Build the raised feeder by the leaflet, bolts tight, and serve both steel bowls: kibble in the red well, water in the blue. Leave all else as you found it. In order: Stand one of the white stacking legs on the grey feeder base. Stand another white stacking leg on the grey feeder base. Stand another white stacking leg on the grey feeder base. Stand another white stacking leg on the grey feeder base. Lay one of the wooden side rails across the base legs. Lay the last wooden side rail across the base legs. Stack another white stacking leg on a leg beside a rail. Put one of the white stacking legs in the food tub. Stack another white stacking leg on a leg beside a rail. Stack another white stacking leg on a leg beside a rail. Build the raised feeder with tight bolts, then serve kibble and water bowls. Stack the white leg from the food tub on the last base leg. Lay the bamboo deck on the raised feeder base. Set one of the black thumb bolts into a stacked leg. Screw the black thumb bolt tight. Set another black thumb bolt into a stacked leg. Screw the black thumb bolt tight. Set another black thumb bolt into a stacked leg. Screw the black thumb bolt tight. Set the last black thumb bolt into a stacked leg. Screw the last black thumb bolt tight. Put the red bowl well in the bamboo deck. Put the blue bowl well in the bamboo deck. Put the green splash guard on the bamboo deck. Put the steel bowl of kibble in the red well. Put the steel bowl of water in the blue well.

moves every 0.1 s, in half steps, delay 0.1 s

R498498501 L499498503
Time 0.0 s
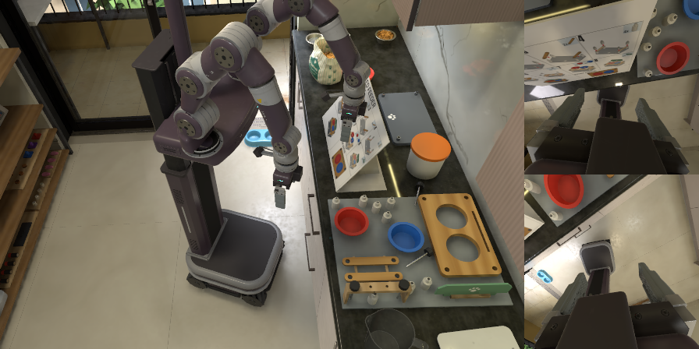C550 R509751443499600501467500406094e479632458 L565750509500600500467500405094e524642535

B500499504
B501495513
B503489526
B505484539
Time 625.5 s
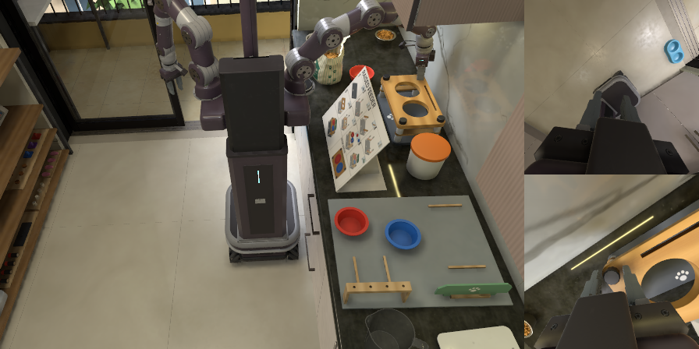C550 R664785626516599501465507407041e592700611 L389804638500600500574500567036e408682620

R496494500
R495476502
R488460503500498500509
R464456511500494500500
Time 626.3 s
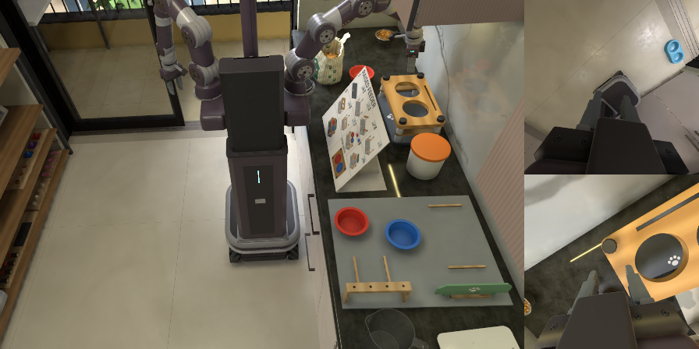C550 R650776631517599502473507404050e582689612 L388804638500600500574500567036e408682620

R401502535498478504500
R401506535498478504500
R402510533498476504500
R405512532498474504500
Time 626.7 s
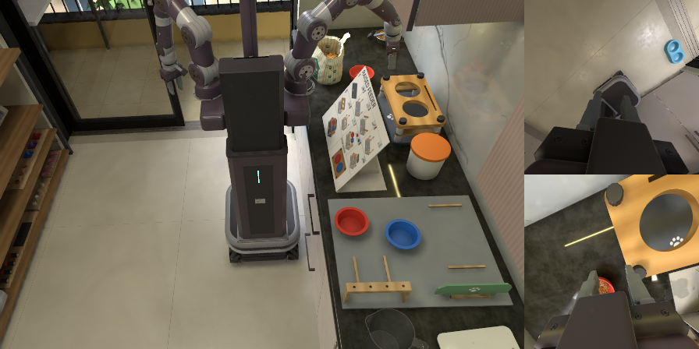C550 R630776637516599504489506401050e569681613 L388804638500600500574500567036e408682620

R410514530499474502500
R429512524499480502500
R452508517501486503500
R476504508501492503500
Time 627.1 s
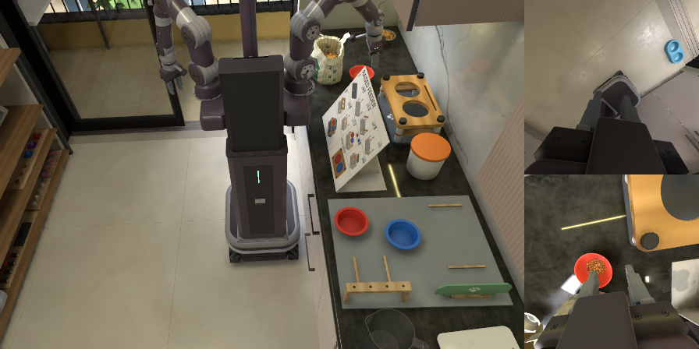C550 R613779643515599505505504400050e559677614 L388804638500600500574500567036e408682620

hold
hold
hold
hold
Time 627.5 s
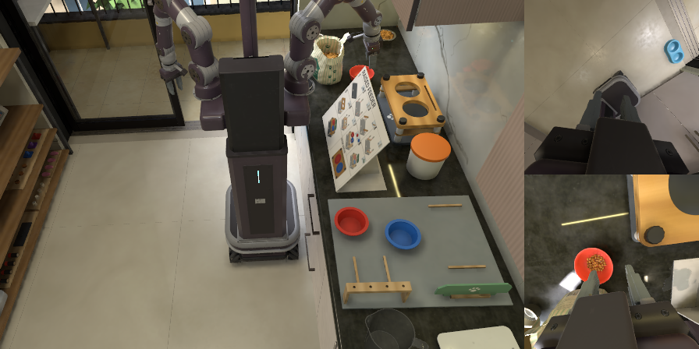C550 R611779644513599506507505400050e558676614 L388804638500600500574500567036e408682620

R498498499
R498490499e500490500 L500490500e500490500
R498472499e502474501 L500472500e500474500
R500456500e500458500 L498456499e501458498
R501450498e498454499 L499450497e502452496
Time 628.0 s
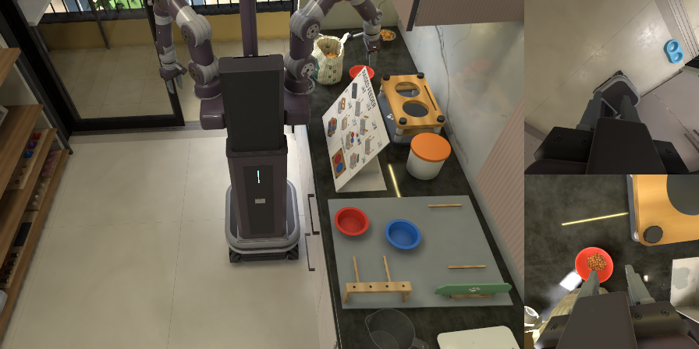C550 R611777644513599506507505400050e558674614 L388801638500600500574500567036e408680620

R501448498e498454499 L501448498e504452497
R498454499e500454500 L500454500e500456500
R500466500e505462503 L500468500e493466505
R500484500 Le493482505
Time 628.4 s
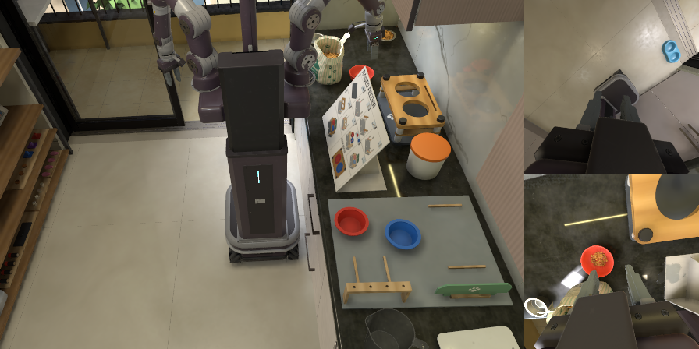C550 R611766644513599506507505400050e558664614 L388791638500600500574500567036e409670619

hold
hold
hold
hold
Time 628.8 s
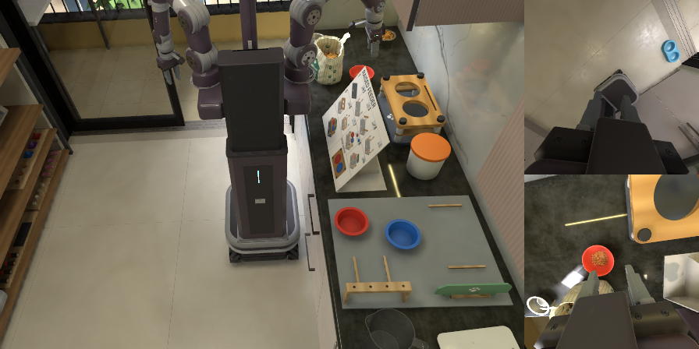C550 R611765644513599506507505400050e558662614 L388789638500600500574500567036e408667620

L498498499
B497500500
B492500500
B486500500
B481500500
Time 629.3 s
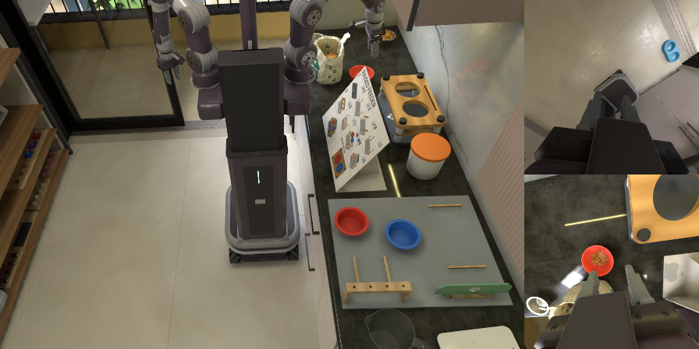C550 R611765643513599506507505400050e558662613 L388789637500600500574500567036e408667618

B475500500
B469500500
B464500500
B459500500
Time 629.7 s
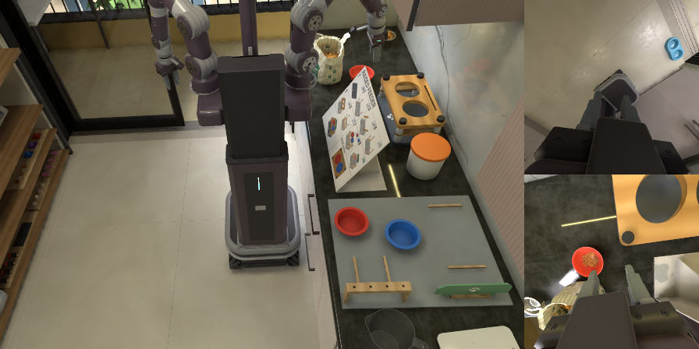C550 R612765632513599506507505400050e559662602 L389789627500600500574500567036e408667608

B455500500
B450500500
B445500499
B441500499
